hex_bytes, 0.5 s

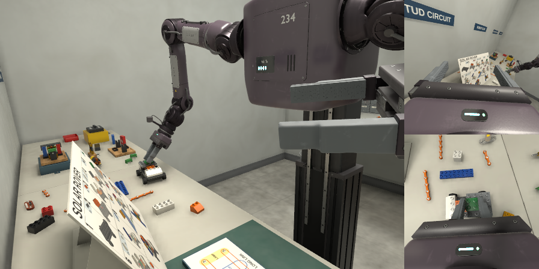R -248 353 1015, -57 77 -30, -47 -1 88, 31. L 91 44 245, -92 7 39, 38 -16 91, 110. Base. Camera 1233, -1 25 97, 100 6 0

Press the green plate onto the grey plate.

7EE7F480D7F37E4811FFF8008027EF800800800000800800800
